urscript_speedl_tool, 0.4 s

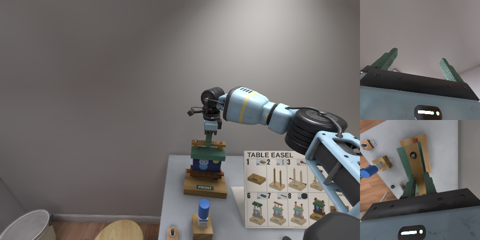R 125 397 550, 0 100 -1, 12 1 99, 23. L -482 -121 288, -4 4 100, -75 66 -5, 110. Base. Camera 655, 0 46 89, 100 0 0

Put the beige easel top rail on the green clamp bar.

speedl(in_tool([0.000, -0.001, -0.004, 0.00, -0.01, 0.00]), a=5) # right
rq_move(168) # right
speedl(in_tool([0.000, 0.000, 0.000, 0.00, 0.00, 0.00]), a=5) # left
rq_move(0) # left
set_base([0.000, 0.000, 0.000])
